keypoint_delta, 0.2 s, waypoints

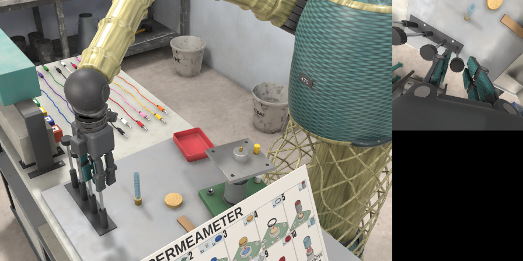R -203 644 691, -1 100 0, 76 0 -65, 38. Base. Camera 840, 2 59 81, 100 -4 0

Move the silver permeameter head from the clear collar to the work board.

R500500500 B500500500
